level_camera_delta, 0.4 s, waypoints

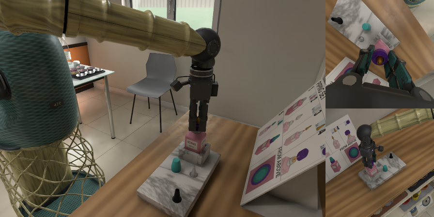R 107 324 541, 1 100 0, 12 0 99, 38. Camera 488, 0 46 89, 100 0 0

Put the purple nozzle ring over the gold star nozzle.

R500500501501603500497
